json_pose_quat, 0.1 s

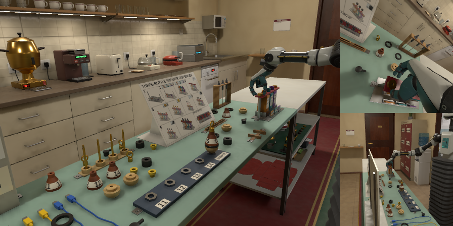R 434 -645 145, -12 6 -99, 87 -47 -14, 39, tips 10 19 124, 24 73 125, 7 73 125, -10 41 66, -21 39 60. Base. Camera 333 780 459, 39 -87 -29, -92 -40 -3
{"arm": {"position": [0.434, -0.645, 0.145], "rotation": [0.057, -0.855, -0.514, 0.037], "gripper": 0.039, "thumb": [0.010, 0.019, 0.124], "index": [0.024, 0.073, 0.125], "middle": [0.007, 0.073, 0.125], "ring": [-0.010, 0.041, 0.066], "little": [-0.021, 0.039, 0.060]}, "base": [0.000, 0.000, 0.000]}

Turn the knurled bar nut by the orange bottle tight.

{"arm": {"position": [0.451, -0.634, 0.146], "rotation": [0.059, -0.856, -0.513, 0.034], "gripper": 0.041, "thumb": [0.016, 0.016, 0.125], "little": [-0.022, 0.039, 0.059]}}
